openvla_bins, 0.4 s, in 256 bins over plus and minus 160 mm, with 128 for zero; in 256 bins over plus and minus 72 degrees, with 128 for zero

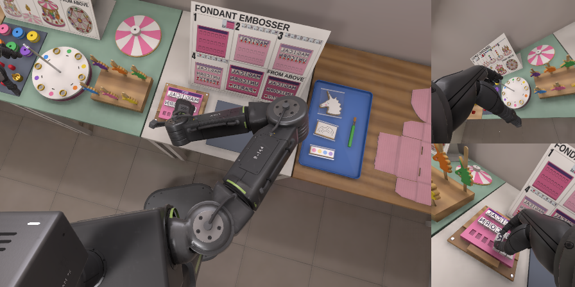R -133 -109 881, -24 13 96, 22 -96 19, 7, tips 13 26 104, 13 53 105, 6 38 52, -8 35 47, -18 35 43. L -492 -175 613, 1 20 98, 17 97 -20, 81, tips 13 10 103, 18 -89 104, 3 -90 105, -11 -90 102, -24 -88 86. Base. Camera 909, -1 -20 -98

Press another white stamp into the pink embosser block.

126 129 134 128 128 129 0 128 128 128 128 128 128 128 128 128 128 128 128 128 128 128 128 128 128 128 128 128 255 128 128 128 128 128 128 128 128 128 128 128 128 128 128 128 128 128 128
